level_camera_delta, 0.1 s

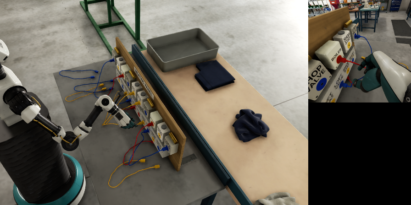R -65 1307 1075, 59 76 27, 43 -1 -90, 15, tips 15 26 124, 15 68 125, 6 43 74, -10 40 66, -21 39 59. Base. Camera 1506, 3 72 69, 100 -4 0

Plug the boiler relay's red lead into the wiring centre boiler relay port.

R487547512500499500500t500500500i500500500m500500500r500500500l501500500 B500500500
